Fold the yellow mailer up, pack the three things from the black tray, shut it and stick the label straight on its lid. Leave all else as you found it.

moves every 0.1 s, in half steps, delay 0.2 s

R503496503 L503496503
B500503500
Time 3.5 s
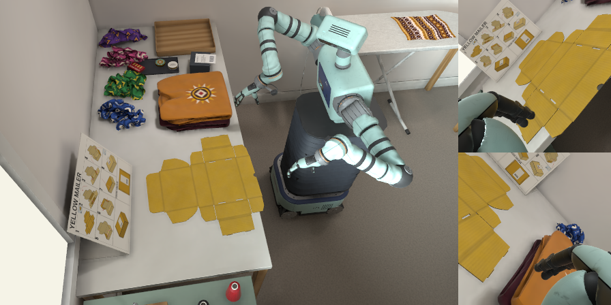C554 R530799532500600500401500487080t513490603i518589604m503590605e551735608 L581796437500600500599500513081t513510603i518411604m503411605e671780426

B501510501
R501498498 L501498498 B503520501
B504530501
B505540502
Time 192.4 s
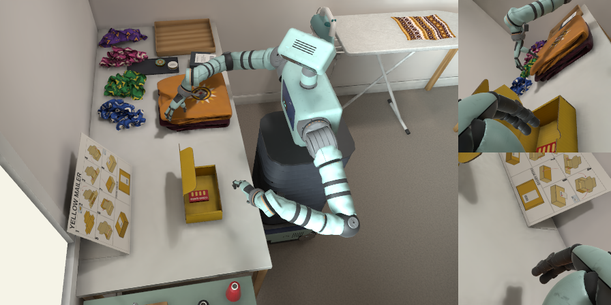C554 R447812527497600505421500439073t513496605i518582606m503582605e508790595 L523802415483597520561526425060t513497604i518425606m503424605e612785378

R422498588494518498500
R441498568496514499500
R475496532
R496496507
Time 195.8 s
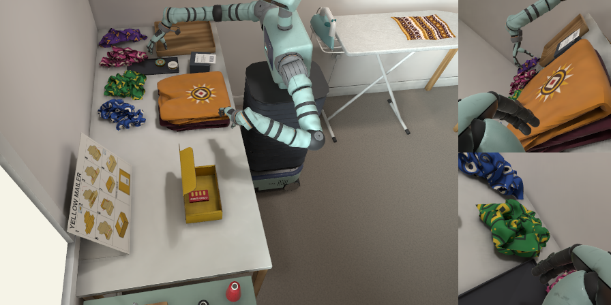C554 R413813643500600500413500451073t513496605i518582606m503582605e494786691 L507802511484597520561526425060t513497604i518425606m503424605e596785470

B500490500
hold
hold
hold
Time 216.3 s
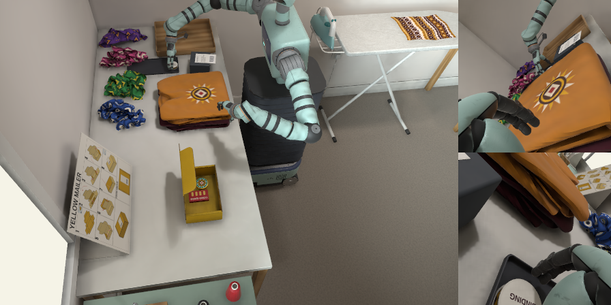C554 R430840646500600500485500401071t513497604i518581605m503581605e491777706 L506802518483597520561526425060t513497604i518425606m503424605e595785480

hold
hold
Rt500506500i500495500m500494500
Rt500511500i500489500m500488500
Rt500512500i500489500m500488500
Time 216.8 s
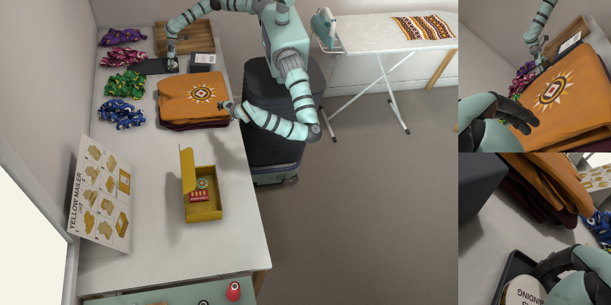C554 R430841646500600500485500401071t513497604i518581605m503581605e491777706 L506802518483597520561526425060t513497604i518425606m503424605e595785480

Rt500511500i500489500m500489500
Rt500504500i500498500m500499500
Rt501513499i500493499m500497499
Rt502525496i500486498m500493499
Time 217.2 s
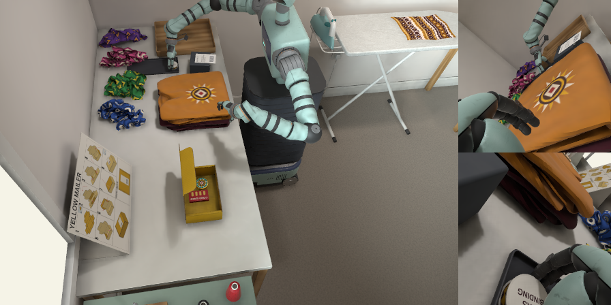C554 R430841646500600500485500401048t513508605i518569606m503569605e491777706 L506802518483597520561526425060t513497604i518425606m503424605e595785480

Rt502531493i499481497m500489498
Rt502529493
Rt502531492i499478496m501486497
hold
hold
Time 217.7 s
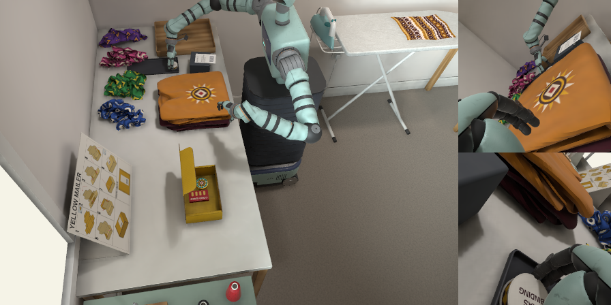C554 R430841646500600500485500401045t513511604i518569605m503569605e491777706 L506802518483597520561526425060t513497604i518425606m503424605e595785480

Rt502530492i499479496
Rt502529493i499481496m500488497
Rt501527494i499482497
Rt501526494m500489498
Rt501525495i499483497m501489498
Rt501524495
R502474501i499484497e497482503
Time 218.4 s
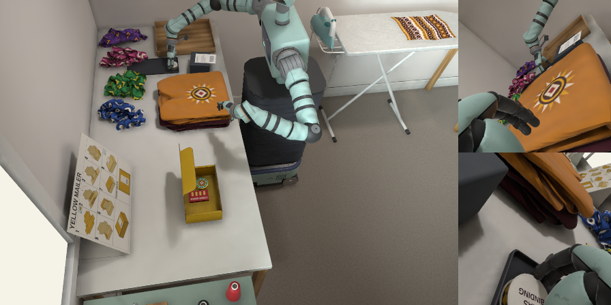C554 R430841646500600500485500401045t513511605i518568605m503568605e491777706 L506802518483597520561526425060t513497604i518425606m503424605e595785480

R502434501m501490498e495458512
R503408500
R503398500
R509404487498504499500
